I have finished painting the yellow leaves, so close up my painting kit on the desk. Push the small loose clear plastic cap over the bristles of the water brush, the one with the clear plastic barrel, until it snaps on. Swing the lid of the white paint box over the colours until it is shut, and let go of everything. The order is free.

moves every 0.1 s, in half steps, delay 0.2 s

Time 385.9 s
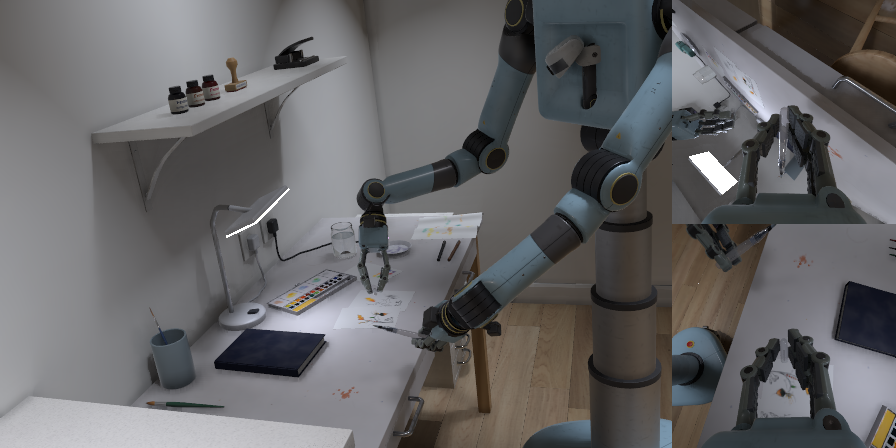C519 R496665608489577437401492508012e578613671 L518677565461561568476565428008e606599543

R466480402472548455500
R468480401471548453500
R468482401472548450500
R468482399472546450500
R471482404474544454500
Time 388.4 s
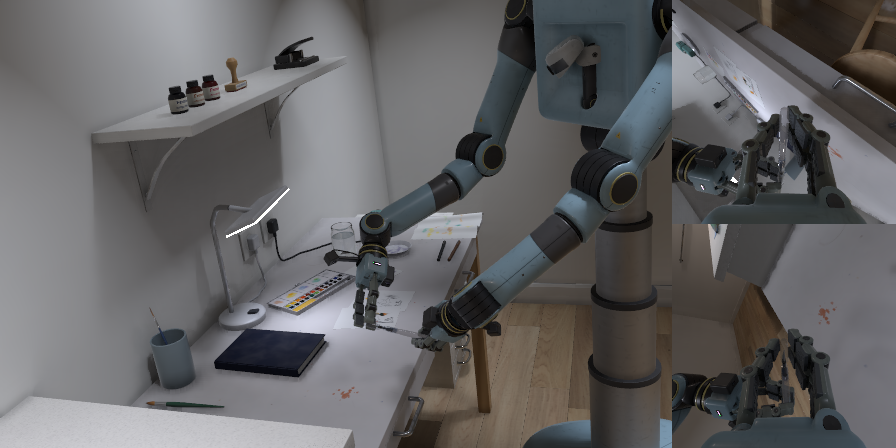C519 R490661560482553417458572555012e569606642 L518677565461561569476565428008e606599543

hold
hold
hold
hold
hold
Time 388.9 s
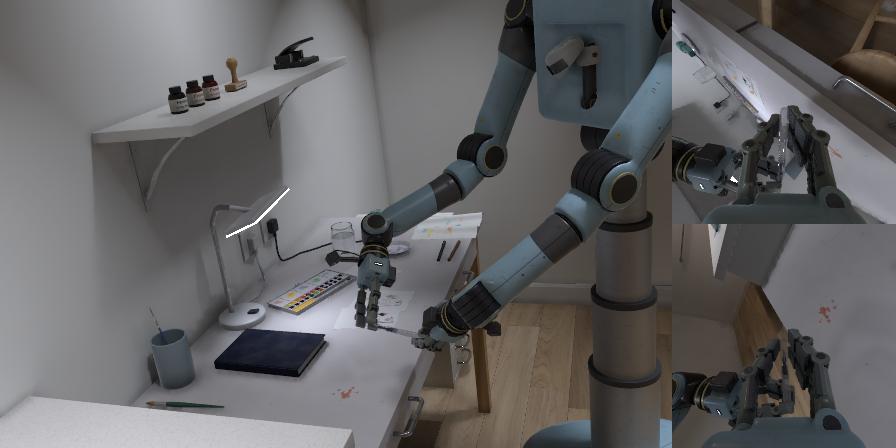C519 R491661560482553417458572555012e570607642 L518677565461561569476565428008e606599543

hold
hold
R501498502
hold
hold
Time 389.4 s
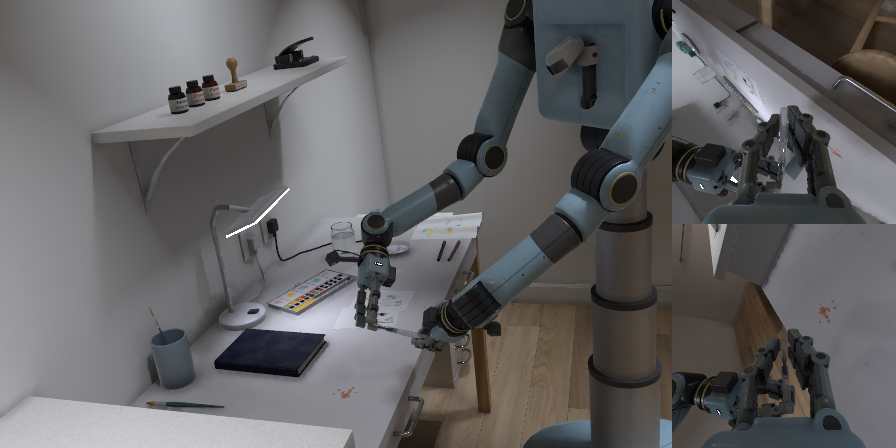C519 R491661560482553417458572555012e570607642 L518677565461561569476565428008e606599543

hold
R504500499
R506502500
R509504501
R509504501
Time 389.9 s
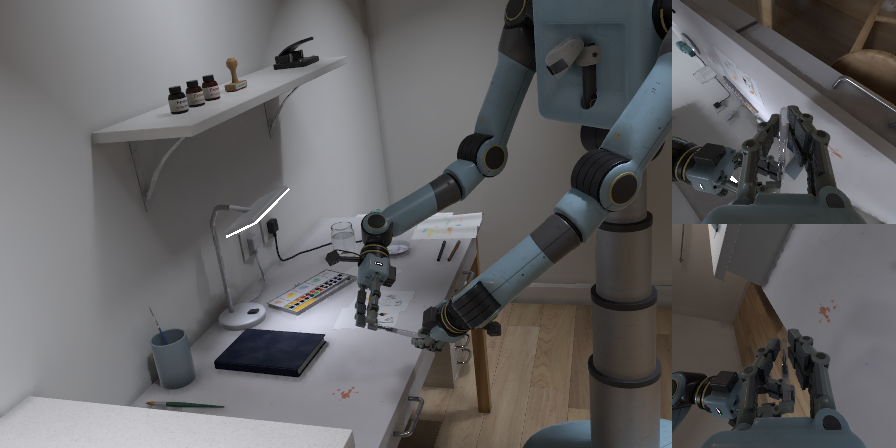C519 R491661560482553417458572555012e570607642 L518677565461561569476565428008e606599543

R511504501
R511504501
R509504501
R509502501
R511504502
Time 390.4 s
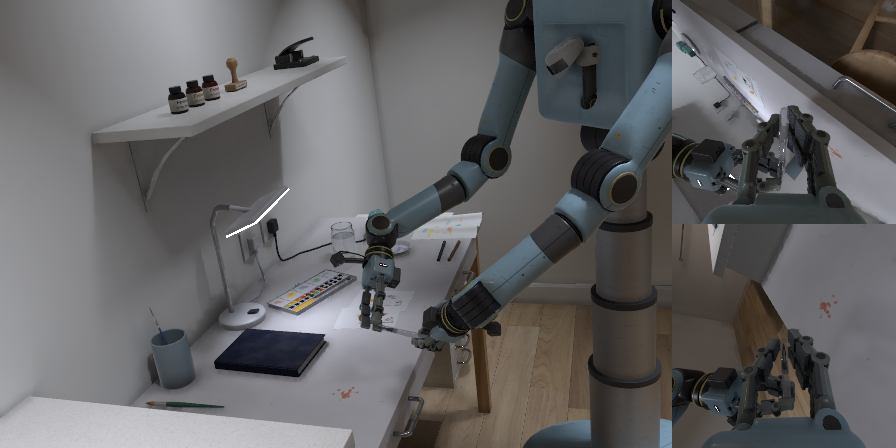C519 R493662560482553417458572555012e573608642 L518677565461561569476565428008e606599543

R515506501
R518508502
R518508502501498497500
hold
hold
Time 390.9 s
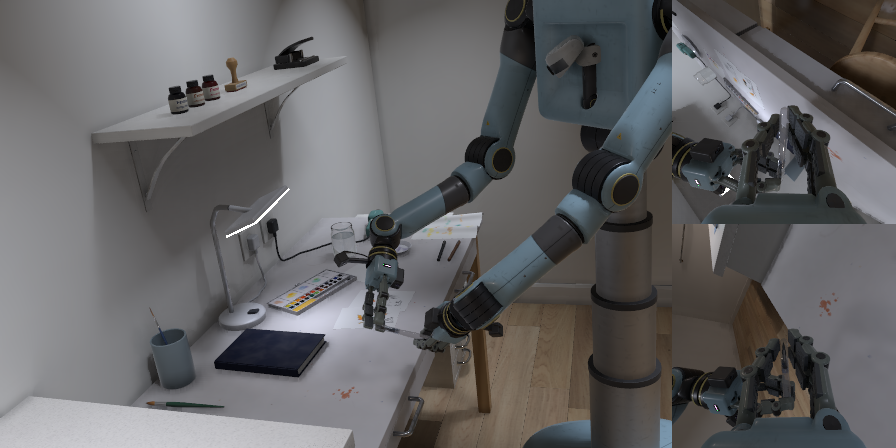C519 R495663561480552417458572555012e575609643 L519678565461561569476565428008e606599543

hold
R504502501
R497500499
R494498500
R494498500
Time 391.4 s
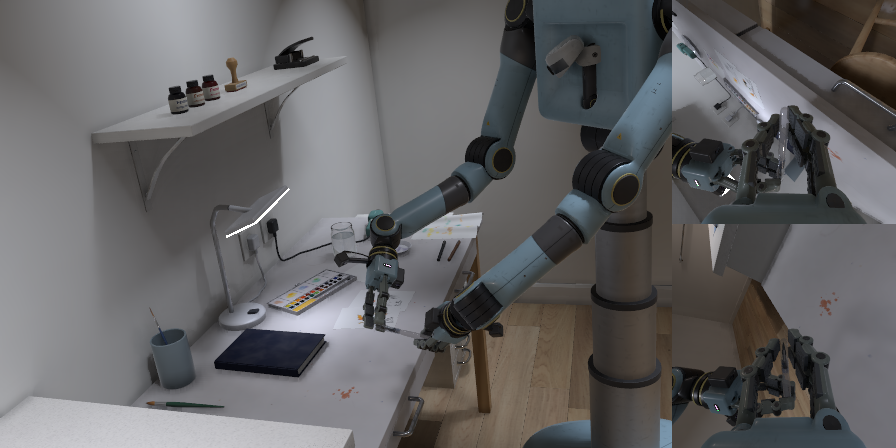C519 R495663561481552417458572555012e575609643 L519678565461561569476565428008e606600543

hold
L500498500
hold
hold
L500498500500500500524
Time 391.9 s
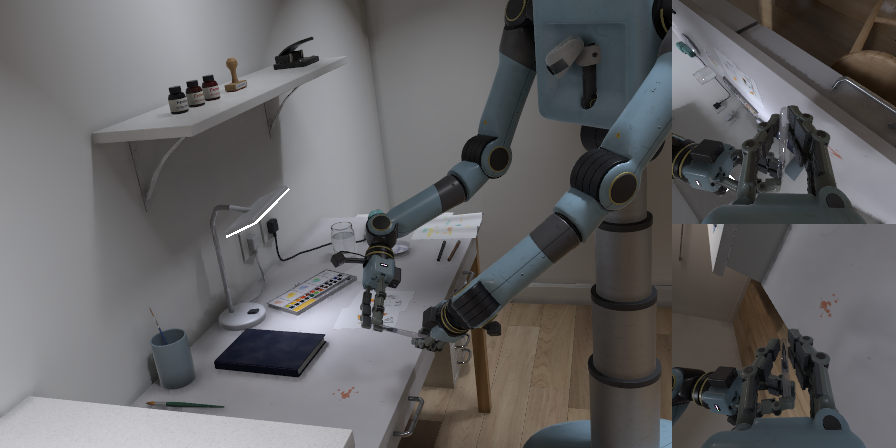C519 R494662560482553417458572555012e573608642 L518678565461562569476565428008e605599543

hold
hold
hold
hold
hold
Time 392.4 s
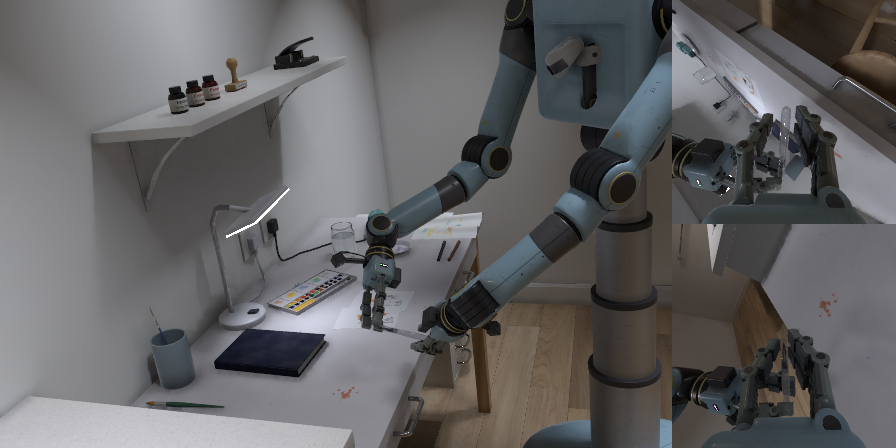C519 R494663561482553417458572555012e573608642 L518677565461562569476565428032e605599543

R500498500 L506492492
L512480479
R502494518503498501500 L522472465497500503500
R504486549510494503500 L527468455493498504503
R501488582518488504500 L533470442484496508508
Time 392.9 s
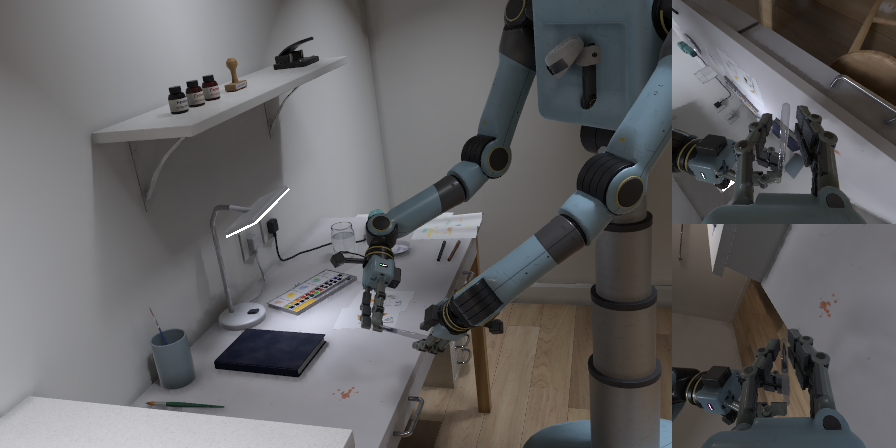C519 R494662561482553417458572555012e573608642 L520675562461562568476565428032e608601543

R495500603530482509500 L539474428471492514500
R490512613537476510500 L544482413460490520508
R489516616540474512500 L547484408455488522500
R488518618542474511500 L546484406453488522508
R488522618541474509500 L545484409453488522500
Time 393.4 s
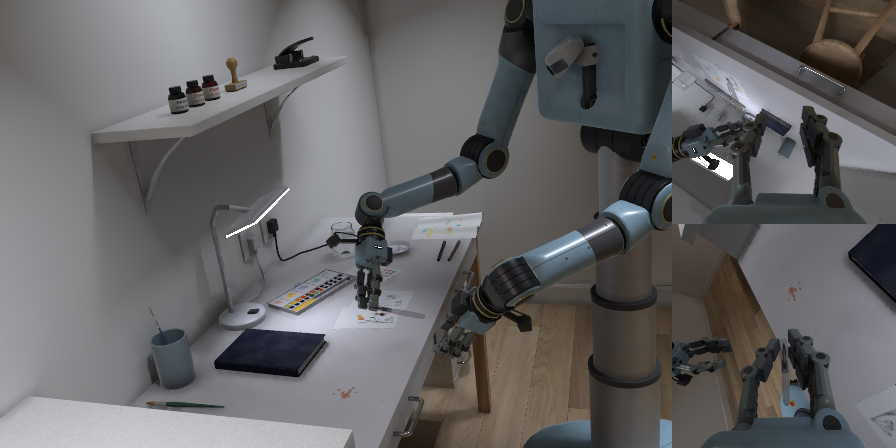C519 R493662584488570430445555563012e574611654 L529668544450571550475543413046e628613546

R489524618541476507500 L542486412455488522506
R489526618542476505500 L537488422460490518500
R489530618541478503500 L529490437467492515500
R488532618539480502500 L521492455477494512500
R489534618538480500500 L512494473486496507500
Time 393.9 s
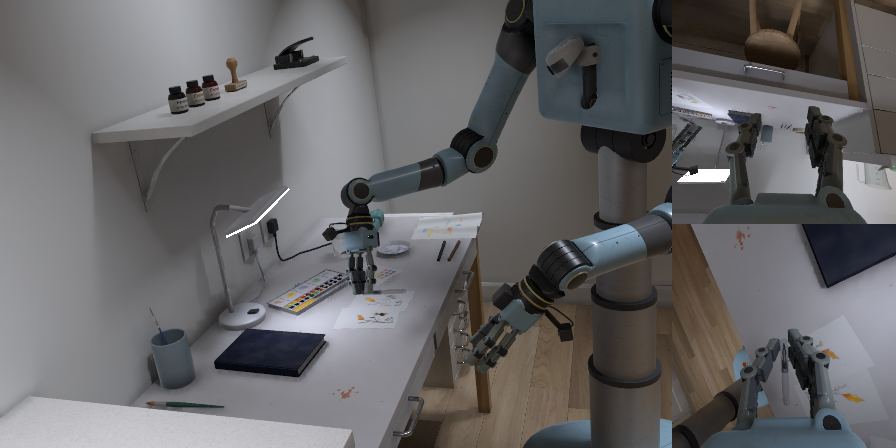C519 R490668615495590457428527564012e569609665 L540665522433573516480503402058e649618546

R491534617538480500500 L506496487
R491534617538482500500
R491536617538482500500
R493540597534484499500
R495550561521490499500
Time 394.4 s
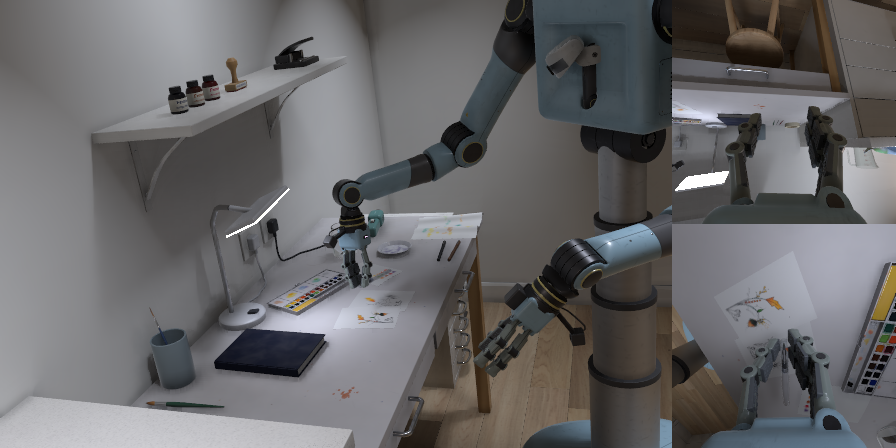C519 R487677645500599488418507557012e565606671 L542664517430571508482494402058e654618546

R497550528511496501500
R501542508
R501528502
R502518499
R500508500 L502500499500500500503
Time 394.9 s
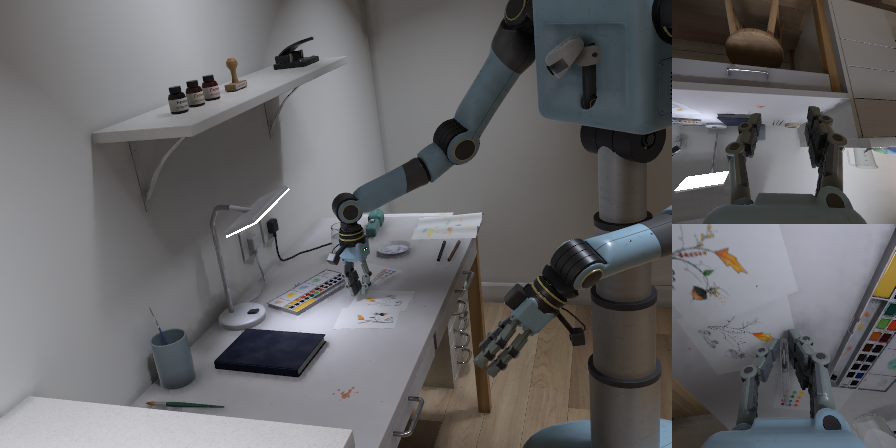C519 R486689656501600501415500552012e560603669 L542664517430571508482494402058e654618546

R502504499
R500500500500500500518
hold
hold
R502500499
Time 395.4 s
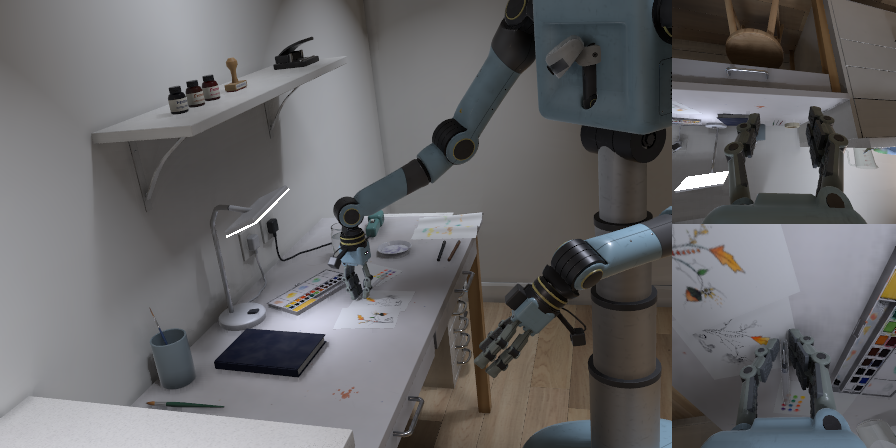C519 R486691656500600501415500553018e559603668 L542664517430571508482494402061e654618546

hold
hold
R500484500
R498456501
R486440507501496515500
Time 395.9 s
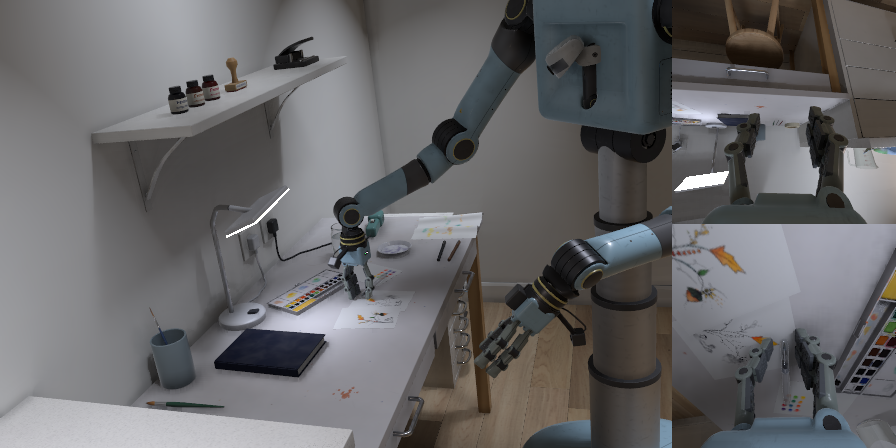C519 R486691656501600501415500553030e559603668 L542664517430571508482494402061e654618546

R467442514503488535500 L500498500
R450452521505482553500
R441460524506480561500
R439468525506478566500
R437468526507476570500
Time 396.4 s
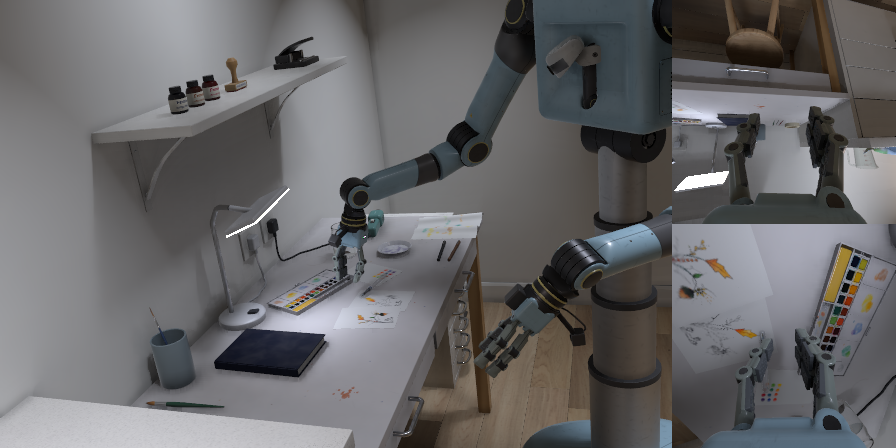C519 R479677659473596503414475545030e569608677 L542664517430571508482494402061e654618545

R451472519504482556500
R477482508501490529500
hold
hold
R500500500
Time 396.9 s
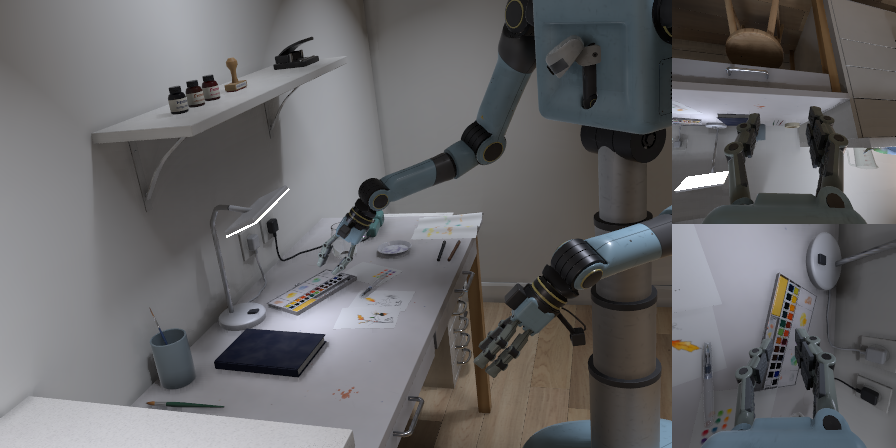C519 R468671663437577500427440532030e580610686 L542664517430571508482494402061e654618545

hold
hold
hold
hold
hold
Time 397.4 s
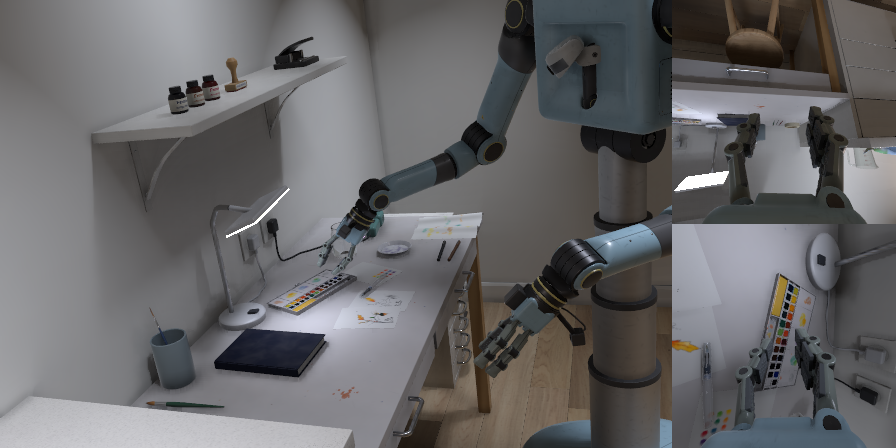C519 R468672663436577500427439532030e580611686 L542664517430571508482494402061e654618545

hold
hold
hold
hold
hold
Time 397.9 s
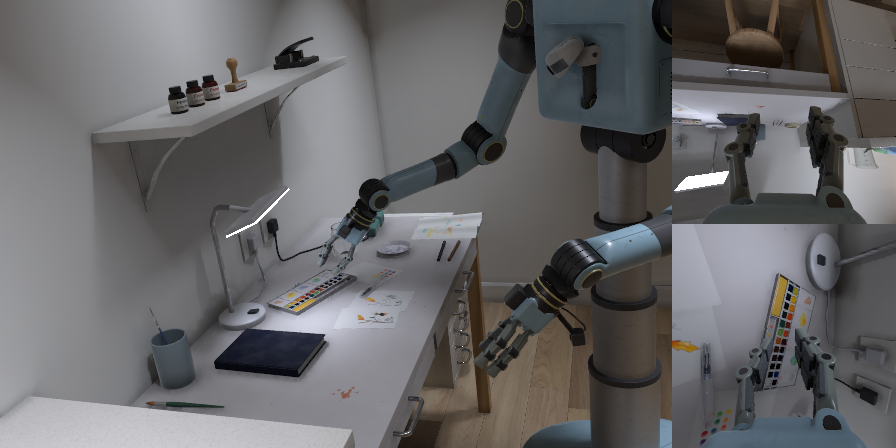C519 R468672663436577500427439532030e580611686 L542664517430571508482494402061e654618546

hold
hold
hold
hold
hold
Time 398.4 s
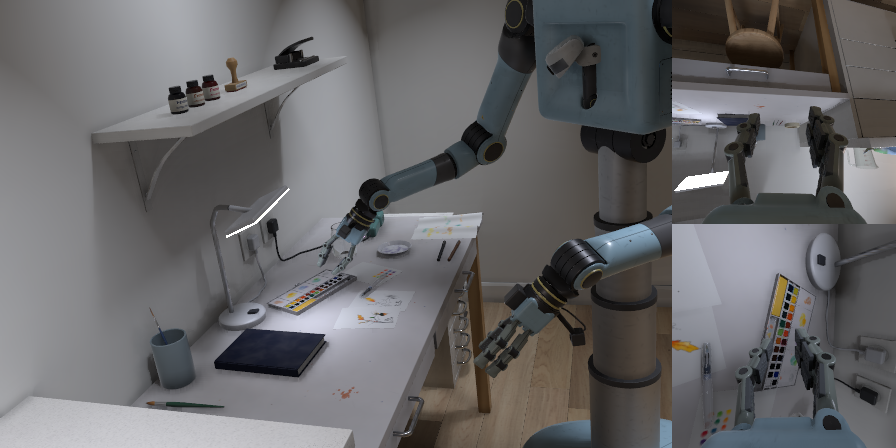C519 R468672663436577500427439532030e580611686 L542664517430571508482494402061e654618546

hold
hold
hold
hold
hold
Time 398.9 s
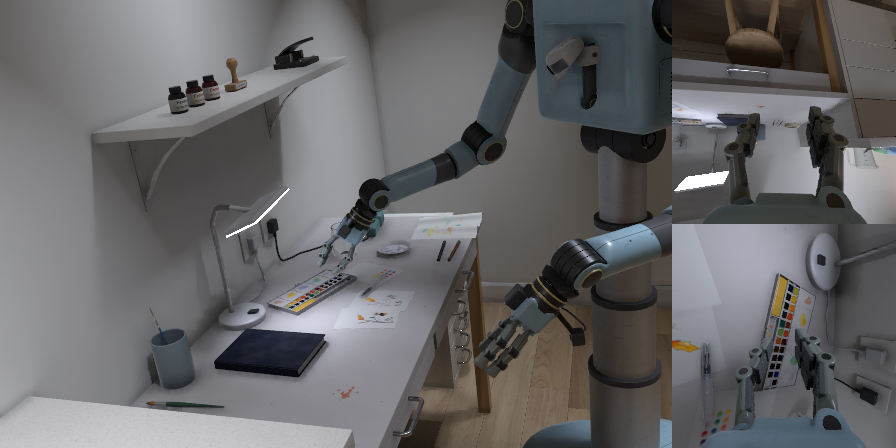C519 R468672663436577500427439532030e580611686 L542664517430571508482494402061e654618546

hold
hold
hold
hold
hold
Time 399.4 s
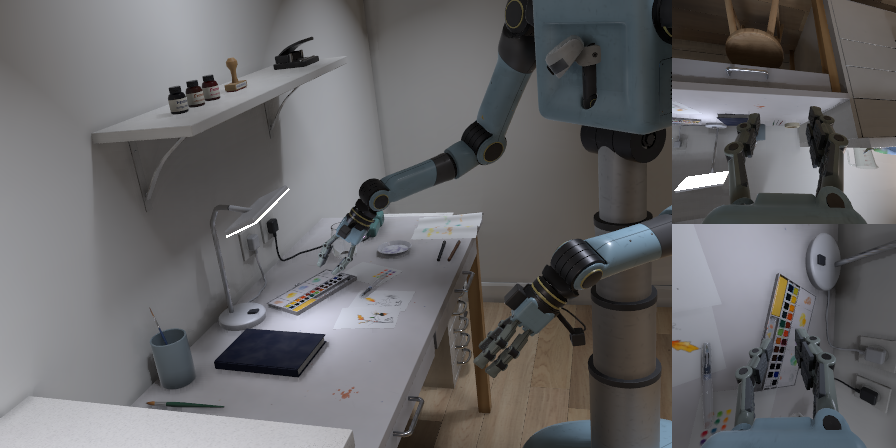C519 R468672663436577500427439532030e580611686 L542664517430571508482494402061e654618545

hold
hold
hold
hold
hold
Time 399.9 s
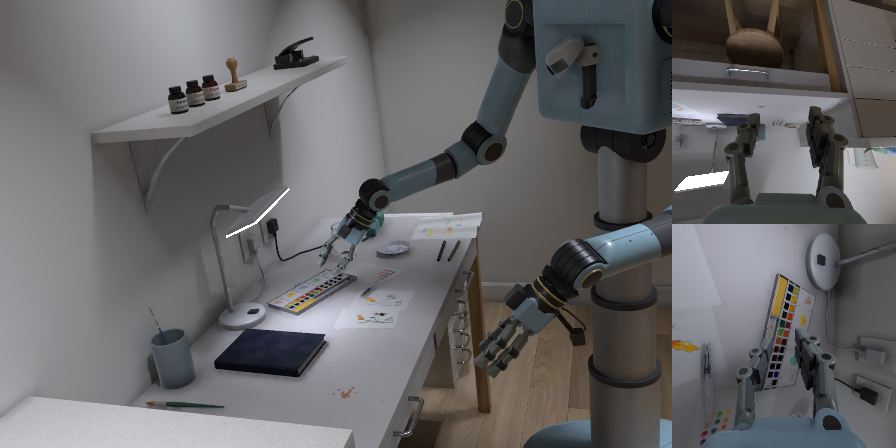C519 R468672663436577500427439532030e580611686 L542664517430571508482494402061e654618545

hold
hold
hold
hold
hold
